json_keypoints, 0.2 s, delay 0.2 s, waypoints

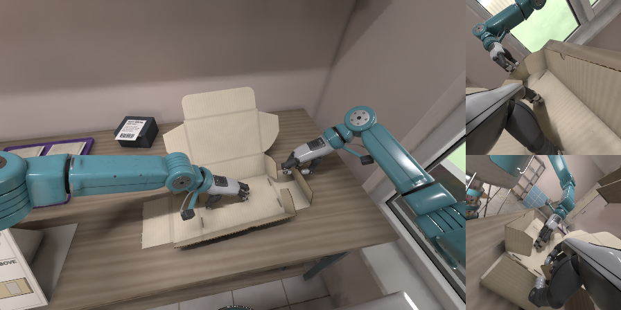R 462 -276 72, 1 16 -99, 7 98 16, 17, tips 18 27 104, 17 73 108, 6 44 74. L 440 -57 15, 7 -2 -100, -9 100 -3, 96, tips 15 13 122, 21 -106 124, 4 -106 125. Base. Head -11 48. Camera 146 -15 556, 66 -13 -74, -20 -98 0
{"right": {"points": [461.2, -295.5, 190.0, 460.9, -293.9, 68.6, 463.4, -257.8, 74.6], "thumb": [18.0, 26.5, 103.9], "index": [16.7, 72.9, 107.9], "middle": [6.1, 43.5, 74.4]}, "left": {"points": [431.4, -54.4, 134.5, 434.3, 0.4, 13.0, 444.8, -115.1, 16.6], "thumb": [15.0, 12.6, 121.7], "index": [20.8, -105.6, 124.2], "middle": [4.2, -106.4, 125.5]}, "base": [0.0, 0.0, 0.000], "head": [-0.199, 0.834]}

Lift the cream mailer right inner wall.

{"right": {"points": [463.2, -301.3, 195.4, 462.3, -300.6, 73.8, 465.2, -261.6, 80.5], "thumb": [18.0, 23.1, 106.9], "index": [16.2, 72.9, 107.1], "middle": [5.8, 43.6, 74.8]}, "left": {"points": [428.4, -53.9, 121.7, 430.5, -2.0, 0.7, 440.8, -110.0, 3.2], "thumb": [17.0, 7.5, 122.8], "index": [20.7, -105.7, 124.6], "middle": [6.2, -105.4, 126.6]}, "base": [-0.2, 0.4, -0.001], "head": [-0.198, 0.834]}
